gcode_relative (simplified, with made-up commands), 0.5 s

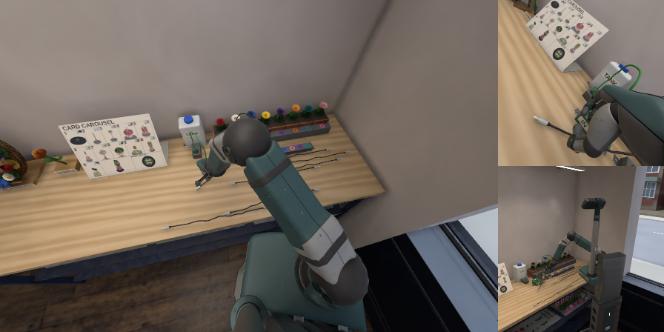R 419 482 103, -4 10 -99, 72 69 4, 11, tips 18 29 106, 17 65 108, 7 43 74. Base. Head 10 57. Camera 9 185 893, 53 9 -84, 17 -99 0

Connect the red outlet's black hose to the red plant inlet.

G91 G1 X-15.2 Y31.5 Z-59.8 A-4.1 B-0.6 C7.1 S10.4
